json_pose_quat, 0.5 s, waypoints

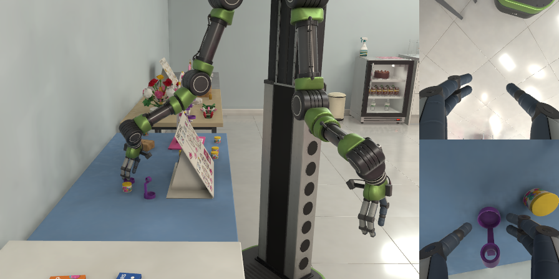R 480 -378 42, 14 -17 -98, 78 63 0, 59, tips 0 -39 145, 12 37 146, -12 37 146. L 169 611 129, -1 9 -100, -99 -13 0, 59, tips 0 39 145, 12 -37 146, -12 -37 146. Base. Camera 1165 1190 706, -55 -78 -29, -82 58 0
{"right": {"position": [0.480, -0.378, 0.042], "rotation": [0.100, 0.427, 0.897, -0.048], "gripper": 0.059, "thumb": [0.000, -0.039, 0.145], "index": [0.012, 0.037, 0.146], "middle": [-0.012, 0.037, 0.146]}, "left": {"position": [0.169, 0.611, 0.129], "rotation": [0.029, -0.752, 0.657, 0.034], "gripper": 0.059, "thumb": [0.000, 0.039, 0.145], "index": [0.012, -0.037, 0.146], "middle": [-0.012, -0.037, 0.146]}, "base": [0.000, 0.000, 0.000]}

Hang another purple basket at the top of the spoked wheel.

{"right": {"position": [0.483, -0.383, 0.019], "rotation": [0.101, 0.427, 0.897, -0.048], "gripper": 0.060, "index": [0.012, 0.038, 0.146], "middle": [-0.012, 0.038, 0.146]}, "left": {"position": [0.168, 0.611, 0.128], "gripper": 0.060}}
